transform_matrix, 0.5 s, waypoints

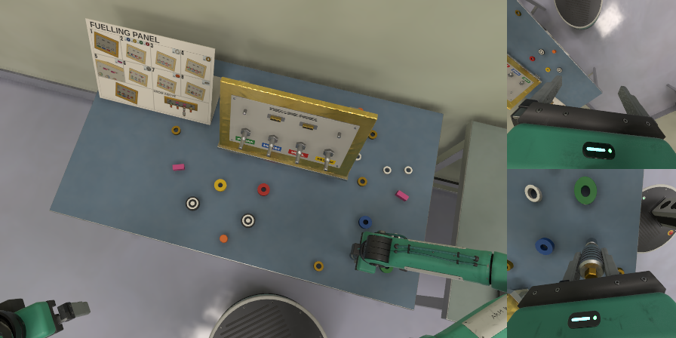R 287 -427 73, -1 -1 -100, -77 64 0, 37. L 441 237 634, 0 0 -100, 0 100 0, 110. Base. Camera 371 -102 1324, 24 -11 -97, -42 -91 0
right matrix: -0.639 -0.769 -0.011 0.287 -0.769 0.639 -0.007 -0.427 0.013 0.004 -1.000 0.073; gripper: 0.037
left matrix: -1.000 -0.001 -0.002 0.441 -0.001 1.000 -0.001 0.237 0.002 -0.001 -1.000 0.634; gripper: 0.110
base: 0.000 0.000 0.000

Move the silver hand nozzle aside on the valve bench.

right matrix: -0.639 -0.769 -0.011 0.286 -0.769 0.640 -0.007 -0.426 0.013 0.004 -1.000 0.073; gripper: 0.053
